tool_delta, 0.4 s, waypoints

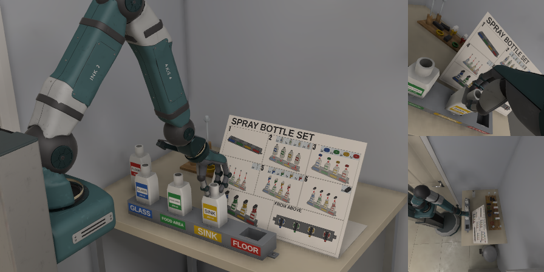R -5 748 1469, 1 100 0, 74 -1 68, 23, tips 15 27 124, 24 63 125, 6 65 124. Base. Camera 889, -1 38 93, 100 4 0

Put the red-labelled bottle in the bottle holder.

R500500479500500500520t500491501i500513500m501510501 B500500500
